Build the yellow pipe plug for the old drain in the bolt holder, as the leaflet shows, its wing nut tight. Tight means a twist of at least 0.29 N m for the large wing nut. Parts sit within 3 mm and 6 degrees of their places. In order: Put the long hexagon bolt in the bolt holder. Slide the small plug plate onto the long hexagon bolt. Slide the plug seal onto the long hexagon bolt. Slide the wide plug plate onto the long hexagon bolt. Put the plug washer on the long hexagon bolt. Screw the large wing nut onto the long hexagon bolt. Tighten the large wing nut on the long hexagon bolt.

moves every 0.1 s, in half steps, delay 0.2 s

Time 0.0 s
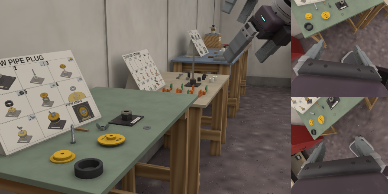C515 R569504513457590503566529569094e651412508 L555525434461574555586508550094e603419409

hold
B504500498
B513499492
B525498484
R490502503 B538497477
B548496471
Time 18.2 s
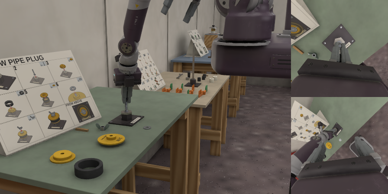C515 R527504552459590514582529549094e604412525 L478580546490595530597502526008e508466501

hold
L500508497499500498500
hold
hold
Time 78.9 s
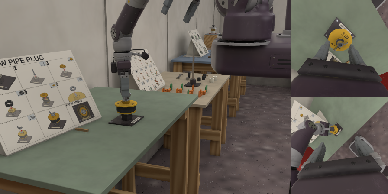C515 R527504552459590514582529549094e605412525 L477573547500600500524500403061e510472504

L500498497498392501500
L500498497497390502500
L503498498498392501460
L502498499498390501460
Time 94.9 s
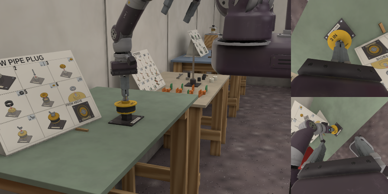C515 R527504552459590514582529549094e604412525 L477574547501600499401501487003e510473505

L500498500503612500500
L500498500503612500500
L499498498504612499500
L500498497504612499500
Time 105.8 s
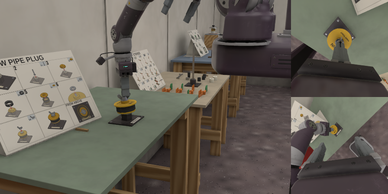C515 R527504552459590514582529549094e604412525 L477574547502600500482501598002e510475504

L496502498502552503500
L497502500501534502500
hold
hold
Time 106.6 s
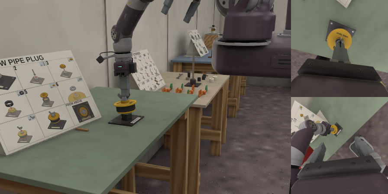C515 R527504552459590514582529549094e604412525 L478574547501600500527500596002e510474504

L496502501501544502500
L497502500501530502500
hold
hold
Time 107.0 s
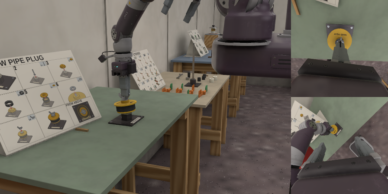C515 R527504552459590514582529549094e604412525 L477574547501600499552500585002e510475504

hold
L497502500501498502540
L497502500501494502540
L499502498501486502540
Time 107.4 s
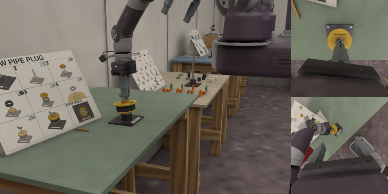C515 R527504552459590514582529549094e604412525 L477574547501600499554500584005e510475504

L500498497501472502500
L503496498498440501500
L503498498498406501500
L502500499498390501500
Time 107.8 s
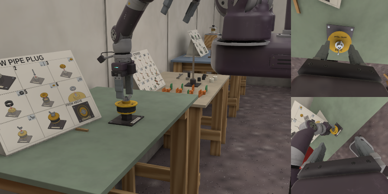C515 R527504552459590514582529549094e604412525 L477574547500600500540500592060e510475504

L500498497497388500500
L500498497497386500500
L500498497497386502500
L502498499497386502500
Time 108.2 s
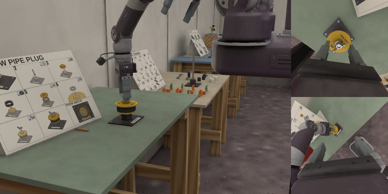C515 R527504552459590514582529549094e604412525 L477574547500600500453500588060e510475504

L503498498497386500500
L503498498497386500500
L500498497498386501460
L500498497498386501460
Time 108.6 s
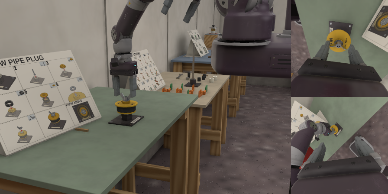C515 R527504552459590514582529549094e605412525 L477574547500600500406500534060e510475504

L500498497498394501460
L502500496497434500490
L502500496500476500485
L502498499500500500500
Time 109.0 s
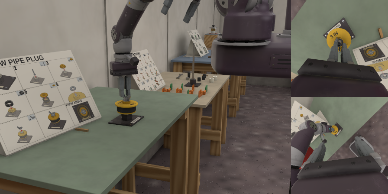C515 R527504552459590514582529549094e604412525 L477574548500600500409500459015e510474504

L500498497500508500500
hold
hold
L500498497500488500500
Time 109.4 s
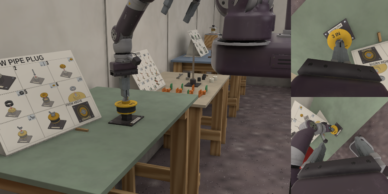C515 R527504552459590514582529549094e604412525 L477574548500600500410500457003e510475504

L500498497498474501500
L500498497498466501500
L500498497500468500527
L500498497500480500500
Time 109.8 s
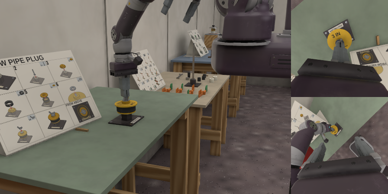C515 R527504552459590514582529549094e604412525 L477574548500600500418500443003e510475504

hold
L503498498500498500500
L503496498
L502486499
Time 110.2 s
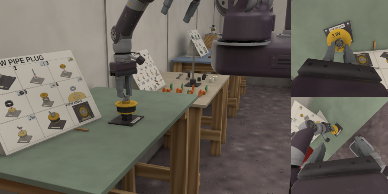C515 R527504552459590514582529549094e604412525 L477574547500600500423500436030e510475504

L502472496501500502500
Re499500498 L506448491502500503500e507442492
L513430480506500505500
L527428462514500512500
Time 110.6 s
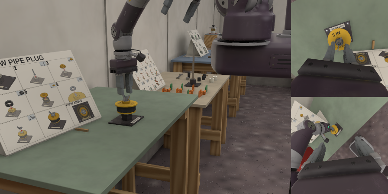C515 R527504552459590514582529549094e605412525 L477569547499600501424500435030e511469503

L539436443520500517500
L546444435524500519500
L541454439522500516500
L529468455514500512500
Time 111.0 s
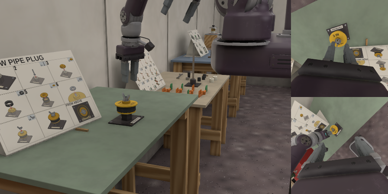C515 R527504552459590514582529549094e604412525 L483557539490599513423501436030e516451497

L519480473509500508500
L510492487
hold
hold
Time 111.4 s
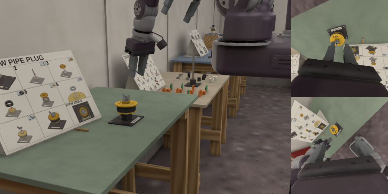C515 R527504552459590514582529549094e604412525 L489551531482595524423501436030e523438487

hold
hold
hold
hold
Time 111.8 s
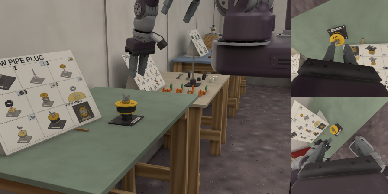C515 R527504552459590514582529549094e604412525 L489551531482596523423501436030e523438487

hold
hold
hold
hold
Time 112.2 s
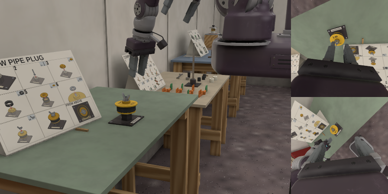C515 R527504552459590514582529549094e604412525 L489551531483596523423501436030e523438487

hold
hold
hold
hold
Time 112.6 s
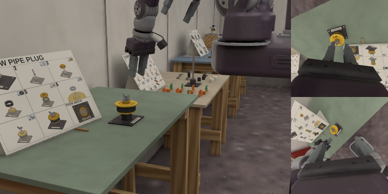C515 R527504552459590514582529549094e604412525 L489551531483596523423501436030e523438487

done
